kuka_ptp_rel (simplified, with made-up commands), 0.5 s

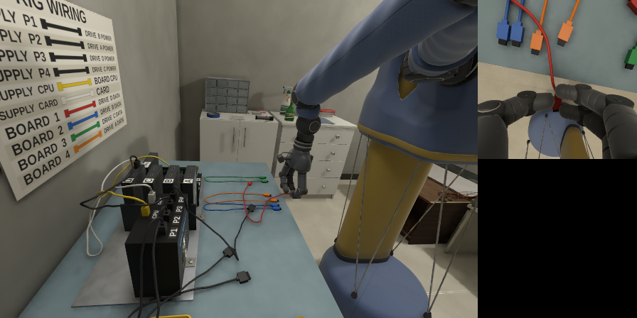R joints 104 36 113 140 60 -19 -89, 135 -637 808, 1 -5 -100, -99 -17 0, 3, tips 0 -16 159, 15 6 161, -15 13 161. Torso joints 685. Base. Camera 787 -901 1231, -91 9 -41, 7 100 7

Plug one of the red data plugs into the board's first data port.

PTP_REL {A1 -0.49, A2 -0.42, A3 1.17, A4 -0.48, A5 -0.56, A6 -0.53, A7 1.19}
GRIP(0.0)
SET_base({forward 0.0, left 0.0, turn_left -0.05})
